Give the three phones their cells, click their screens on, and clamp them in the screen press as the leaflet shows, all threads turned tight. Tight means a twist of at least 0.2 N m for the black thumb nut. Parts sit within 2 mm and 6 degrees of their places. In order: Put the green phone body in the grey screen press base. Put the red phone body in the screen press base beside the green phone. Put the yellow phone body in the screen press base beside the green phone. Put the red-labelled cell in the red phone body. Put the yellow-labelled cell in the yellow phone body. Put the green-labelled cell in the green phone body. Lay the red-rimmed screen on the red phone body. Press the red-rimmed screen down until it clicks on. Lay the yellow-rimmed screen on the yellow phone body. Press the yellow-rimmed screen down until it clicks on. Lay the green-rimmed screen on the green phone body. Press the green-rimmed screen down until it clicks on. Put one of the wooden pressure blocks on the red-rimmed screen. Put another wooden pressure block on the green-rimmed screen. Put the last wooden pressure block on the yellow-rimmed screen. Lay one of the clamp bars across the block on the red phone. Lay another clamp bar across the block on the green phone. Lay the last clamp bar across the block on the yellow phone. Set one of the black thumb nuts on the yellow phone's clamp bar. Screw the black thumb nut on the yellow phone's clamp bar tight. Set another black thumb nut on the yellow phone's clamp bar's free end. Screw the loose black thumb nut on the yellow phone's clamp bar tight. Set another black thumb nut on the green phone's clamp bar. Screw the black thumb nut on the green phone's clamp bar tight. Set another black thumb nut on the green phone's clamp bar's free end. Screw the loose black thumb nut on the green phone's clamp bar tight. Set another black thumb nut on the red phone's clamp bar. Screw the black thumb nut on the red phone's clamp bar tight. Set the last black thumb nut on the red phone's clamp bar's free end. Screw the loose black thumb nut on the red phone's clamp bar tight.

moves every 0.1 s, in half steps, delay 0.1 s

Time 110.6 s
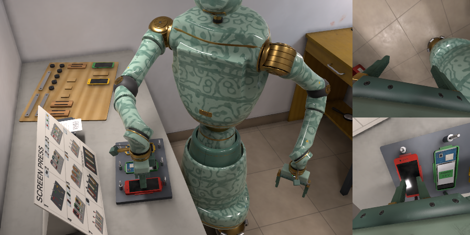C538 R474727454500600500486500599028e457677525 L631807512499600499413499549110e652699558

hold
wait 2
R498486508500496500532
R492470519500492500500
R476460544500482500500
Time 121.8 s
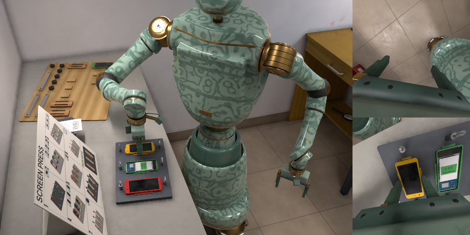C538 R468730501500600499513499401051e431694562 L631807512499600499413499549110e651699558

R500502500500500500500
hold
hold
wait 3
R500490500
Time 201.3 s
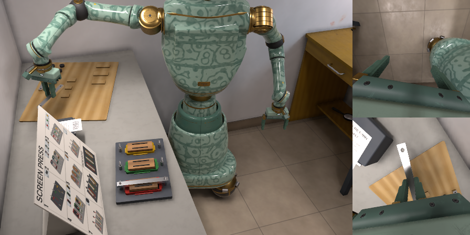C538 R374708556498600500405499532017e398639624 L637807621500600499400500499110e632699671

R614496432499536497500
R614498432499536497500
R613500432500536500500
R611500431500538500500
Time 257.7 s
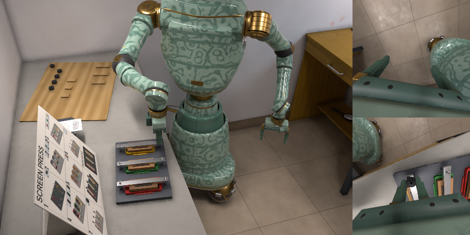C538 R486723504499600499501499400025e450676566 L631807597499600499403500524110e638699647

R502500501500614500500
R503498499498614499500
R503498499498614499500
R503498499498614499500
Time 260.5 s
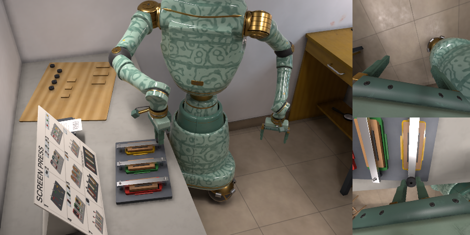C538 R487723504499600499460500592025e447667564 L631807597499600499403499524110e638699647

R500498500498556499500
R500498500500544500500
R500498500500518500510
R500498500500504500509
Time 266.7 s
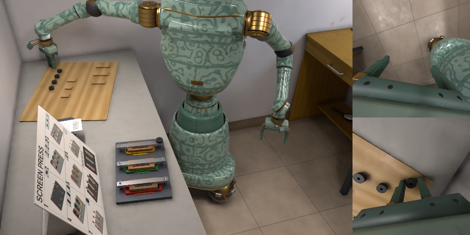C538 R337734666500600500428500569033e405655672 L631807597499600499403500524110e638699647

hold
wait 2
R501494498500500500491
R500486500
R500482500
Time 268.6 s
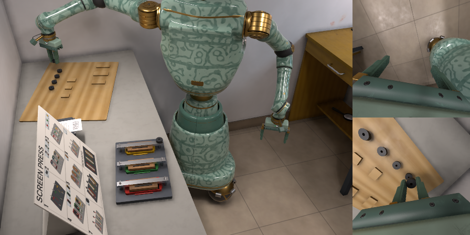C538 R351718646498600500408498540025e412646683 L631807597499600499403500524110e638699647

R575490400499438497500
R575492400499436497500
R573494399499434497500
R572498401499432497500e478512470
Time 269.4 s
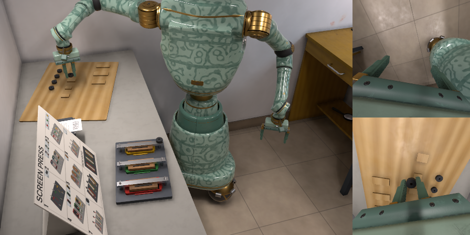C538 R382715605499600500416499446025e404648671 L631807597499600499403500524110e638699647

R567500407501428498500
R567500407500426500500
R568500405498426499500
R567498407498428499500
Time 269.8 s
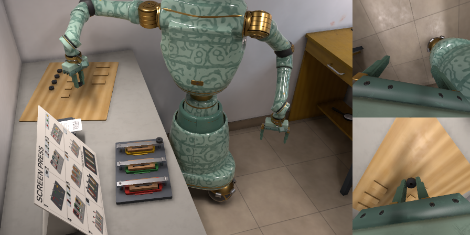C538 R395715587500600501450500414025e399649658 L631807597499600499403500524110e638699647

R565500406500428500500
R566500404500428500500
R567500402498428499500e498506394
R564498403498430499500
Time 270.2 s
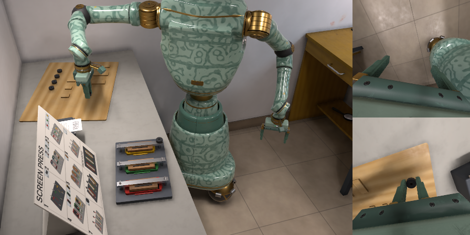C538 R411715564499600501508501400025e396653631 L631807597499600499403500524110e638699647

R564498400497432501500
R564500398498434499500
R564500396498434499500
R564498396498436499500
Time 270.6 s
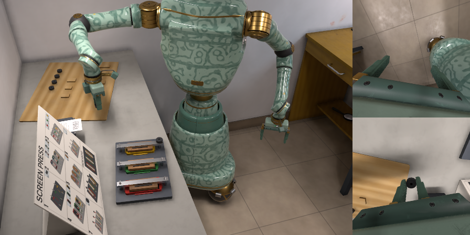C538 R423715545499600500550501414025e399654613 L631807597499600499403500524110e638699647

R560500394497440501500
R559500391497444501500
R559502388497448501500
R556504389498454499500
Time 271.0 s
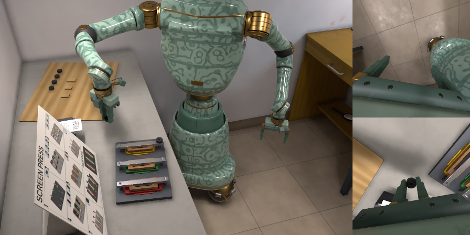C538 R436715523499600500583501445025e411657590 L631807597499600499403500524110e638699647

R549510402498462499500
R541514420496472500500
R525520450496484500500
R511522476497492501500
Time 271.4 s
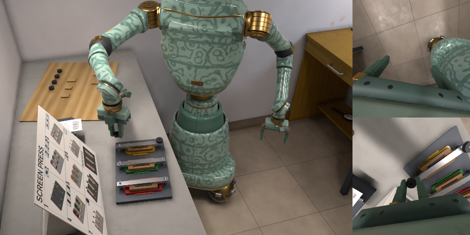C538 R448717502500600500596500471025e429660572 L631807597499600499403500524110e638699647

R499514493
hold
hold
hold
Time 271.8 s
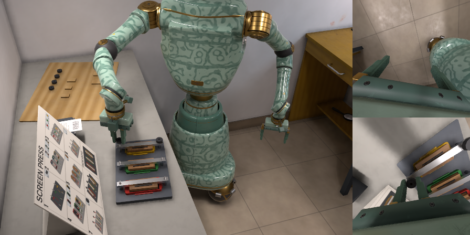C538 R449720499499600499597500475025e433662570 L631807597499600499403499524110e638699647

hold
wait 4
R498504499
R499506497503496499500
R501506498503472499500
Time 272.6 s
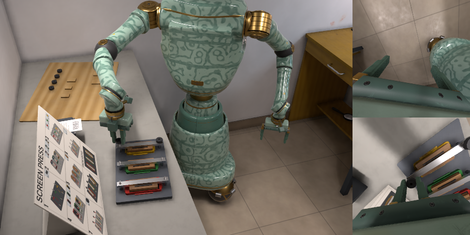C538 R449721499500600500597500476025e434662570 L631807597499600499403500524110e638699647

R500506500500448500500
R499506502498436499500e497502501
R499504502500434500500
R500500500500434500500
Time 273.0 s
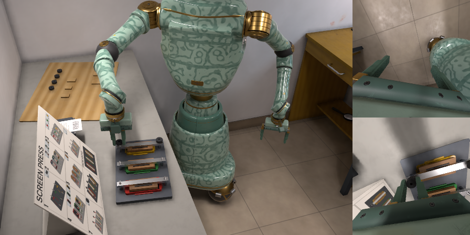C538 R449722499500600500598500519025e434663570 L631807597499600499403500524110e638699647

R500500500500440500500
R500500500500462500500
R500500500500486500500
hold
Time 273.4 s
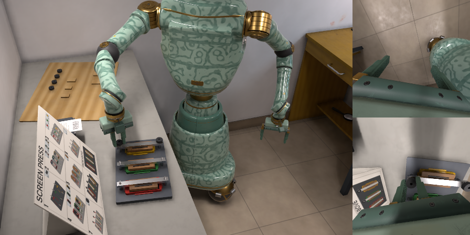C538 R449723498500600500589500546025e435664569 L631807597499600499403499524110e638699647

hold
R500504500500516500500
R500506500500536500500
R499506502500568500500
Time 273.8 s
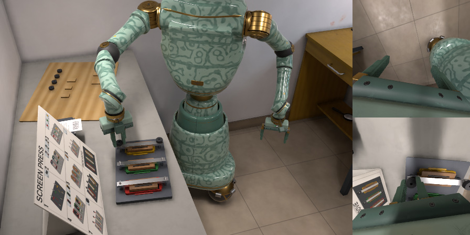C538 R449723498500600500594500535025e435664569 L631807597499600499403499524110e638699647

R500502500499596502500
R500502500499610502500
R500502500499614502500e496486500
R500502500499616502500
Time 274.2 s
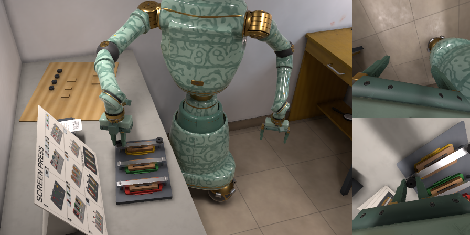C538 R449723498500600500592500461025e434663569 L631807597499600499403500524110e638699647

R500502500500616500500
R499502502502614501500
R499502502502612501500
R499502502502614501500e502486496
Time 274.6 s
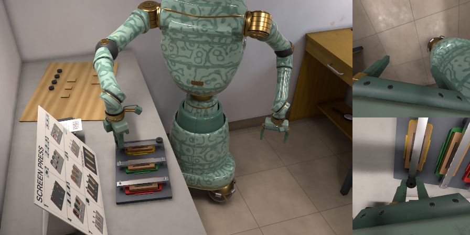C538 R449723498500600499533499405025e434661569 L631807597499600499403499524110e638699647

R499502502502614501500
R499502502502614501500
R499502502502614501500
R499502502503614499500e505484496
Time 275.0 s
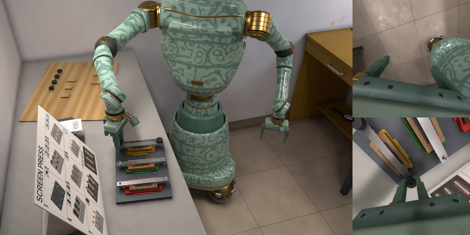C538 R449723498500600499461499408025e434658569 L631807597499600499403499524110e638699647

R499502502503612499500
R499502502503614499500
R499502502502614501500
R499502502502614501500
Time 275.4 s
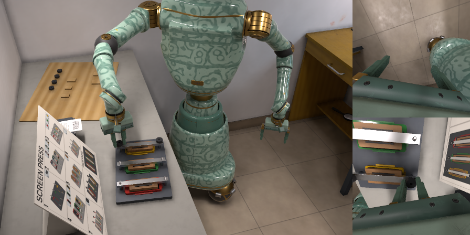C538 R449723498499600499405499468025e434655569 L631807597499600499403499524110e638699647

R499502502501612498500e503486495
R499502502500612500500
R499502502502614501500
R499502502503614499500
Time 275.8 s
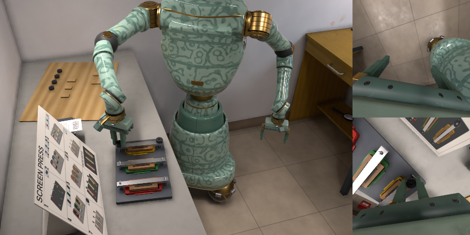C538 R449723498499600499412500548025e435652568 L631807597499600499403499524110e638699647

R501502503500614500500e506486494
R499502502502614501500
R499502502502614501500
R499502502502614501500e509482496
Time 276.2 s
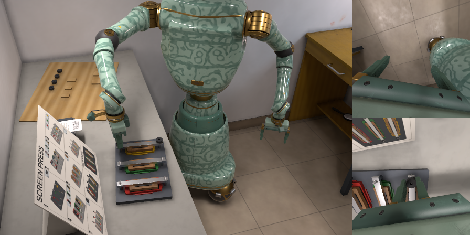C538 R449723498500600499487500599025e436649567 L631807597499600499403499524110e638699647

R499502502502604501510
R499502502502552501508
R499500502502490501500
R499500502500436500500
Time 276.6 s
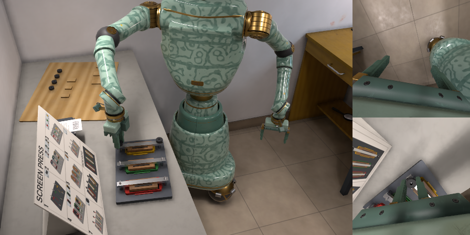C538 R449723498500600499526501597025e437647567 L631807597499600499403499524110e638699647

R499500502500404500500
R501500503500390500500
R502498501500388500500e498512499
R500498500500388500500
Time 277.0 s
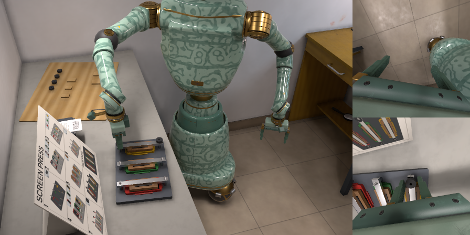C538 R449723498500600499462500593033e436650567 L631807597499600499403500524110e638699647

R500500500500390500500
R499500502500390500500
R500498500500390500500
R500498500500388500500e500510500
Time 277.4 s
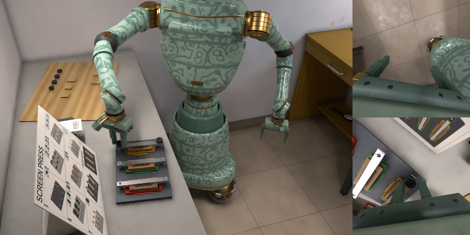C538 R449723498499600500404500527033e435654568 L631807597499600499403500524110e638699647

R500500500500388500500
R500500500500390500500
R500500500500390500500
R500498500500388500500
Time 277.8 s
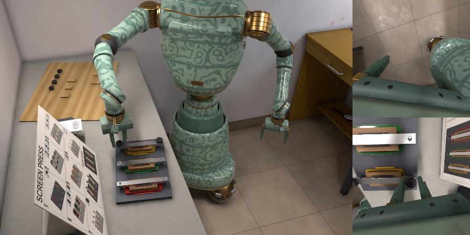C538 R449723498499600500410499457033e435655568 L631807597499600499403499524110e638699647

R500498500498388499500e497508501
R499500502500390500500
R500500500500390500500
R502500501500390500500
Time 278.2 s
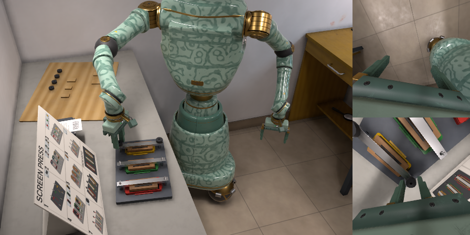C538 R449723498499600500470500405033e434658569 L631807597499600499403499524110e638699647

R502498501498390499500
R499498502498388499500e497506501
R500500500500388500500
R500500500500390500500
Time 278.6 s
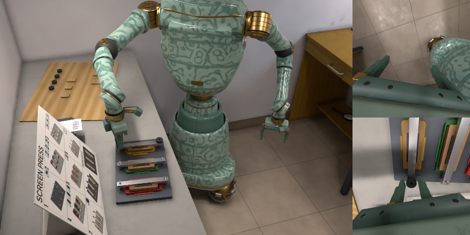C538 R449723498500600500557500418033e434661569 L631807597499600499403500524110e638699647

R500500500500390500500
R500498500498388499500
R500500500500388500500
R500500500500390500500e502506501
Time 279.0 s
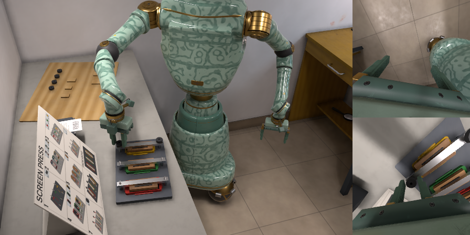C538 R449723498500600500599500486033e435664569 L631807597499600499403500524110e638699647

R500498500500398500500
R499498502498434499500
hold
R500500500500496500500
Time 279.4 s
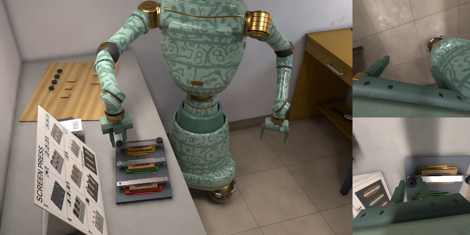C538 R449723499500600500594500534033e434665570 L631807597499600499403499524110e638699647

hold
hold
R499498502500548500489
R501498503500594500500
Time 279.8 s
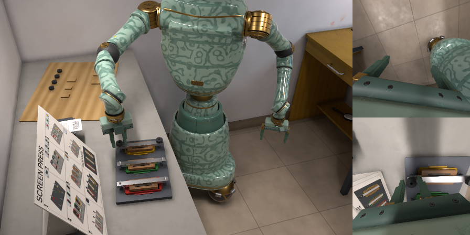C538 R449723498500600500595500531033e435665570 L631807597499600499403499524110e638699647

R502500501500612500500
R499500502500614500500e497484496
R499500502502614501500
R499500502502614501497
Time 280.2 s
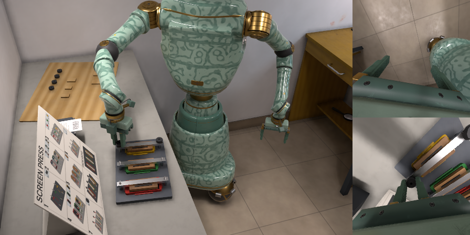C538 R449723498500600500582500443024e434662569 L631807597499600499403499524110e638699647

R500500500500614500500
R500500500500614500500
R500500500502614501500
R500500500502614501500e501482498
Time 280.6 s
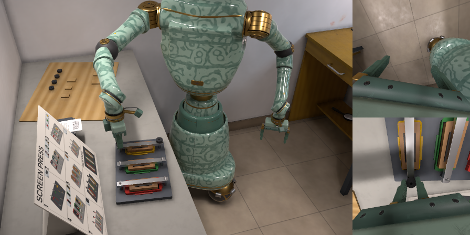C538 R449723498500600500513500401024e434660569 L631807597499600499403499524110e638699647

R500500500500614500500
R499500502500614500500
R499500502502614501500
R500500500502614501500
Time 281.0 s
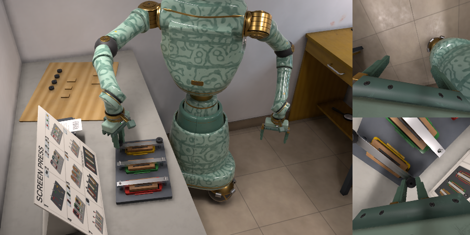C538 R449723498500600500435500424024e434657569 L631807597499600499403499524110e638699647

R500500500502614501500
R500500500500614500500e502480496
R500500500500614500500
R500500500502614501500
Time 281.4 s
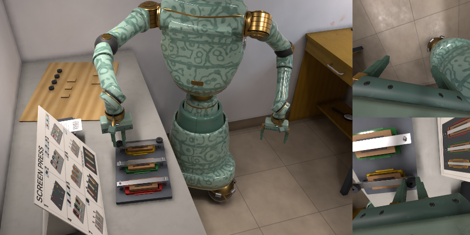C538 R449723498500600499401500487024e435655568 L631807597499600499403499524110e638699647

R499500502502614501500
R499500502499614502500
R499500502499614502500
R499500502502614501500e509480496
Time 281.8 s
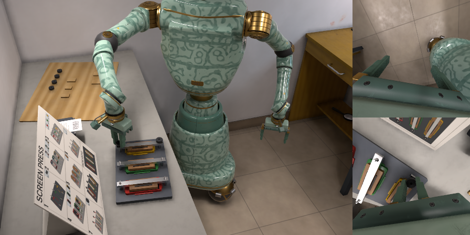C538 R449723498500600499431500573024e435651568 L631807597499600499403499524110e638699647

R499500502502614501500
R499500502502614501500
R499500502502614501500
R499500502501598503509
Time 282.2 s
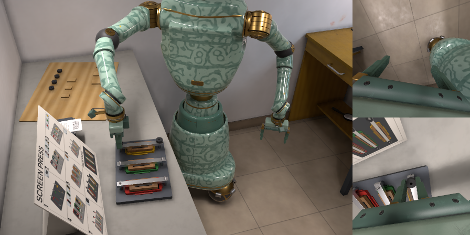C538 R449723498500600500498500600024e436649567 L631807597499600499403499524110e638699647

R499500502499520502500
R500498500500436500500e499504502
R500498500501394498500
R502498501500386500500
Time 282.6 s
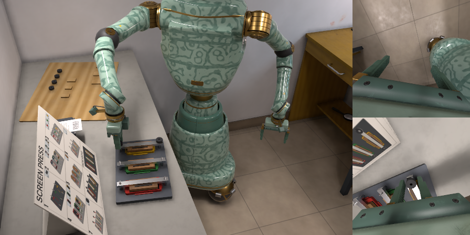C538 R449723498499600500495500600033e437648567 L631807597499600499403500524110e638699647

R499500502500386500500
R500498500500386500500
R500500500498388499500e495510502
R500500500498388499500
